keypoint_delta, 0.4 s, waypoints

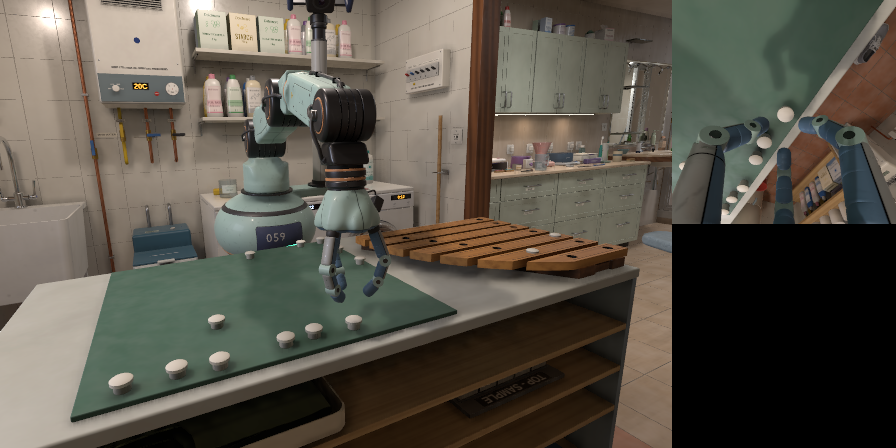R 14 218 548, 1 100 -4, 44 -4 -90, 39, tips 0 -28 147, 24 14 147, -24 14 147. Base. Camera 294, -1 21 98, 100 3 0

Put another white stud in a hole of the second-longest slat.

R506549498498499508502501500t500500500i500500500m500500500 B500500500
